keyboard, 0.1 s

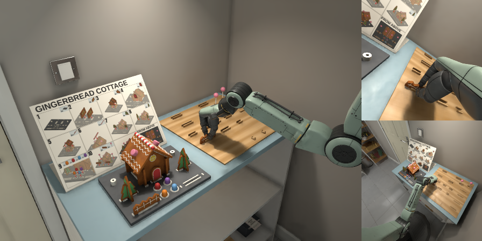R 91 595 910, -4 100 5, -53 -7 84, 0, tips 20 43 148, 22 64 150, 8 53 82, -13 49 74. Camera 631, -2 50 87, 100 4 0

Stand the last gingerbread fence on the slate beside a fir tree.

> middle 0 0 -1 ring 0 1 -1
